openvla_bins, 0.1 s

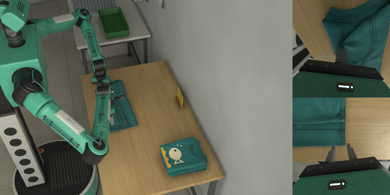R -199 126 1835, 10 74 67, 43 57 -70, 38. L -274 -38 2087, 3 72 69, 99 9 -14, 0. Base. Camera 1438, -3 -72 -69

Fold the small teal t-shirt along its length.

126 127 129 131 134 139 87 128 129 129 128 128 128 0 128 128 128
